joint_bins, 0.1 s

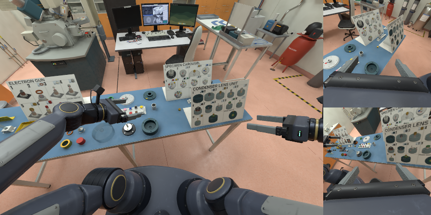R joints 46 -14 -4 109 39 87 91, 312 -326 364, 49 66 -58, 60 -73 -32, 110. L joints 2 -26 -7 134 39 39 101, 352 183 335, 65 -55 -52, -63 -78 4, 110. Torso joints 568. Base. Camera 46 9 727, 63 7 -77, 11 -99 0

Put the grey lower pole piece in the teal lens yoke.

128 128 128 128 128 128 128 255 128 128 128 128 128 128 128 255 128 137 113 126
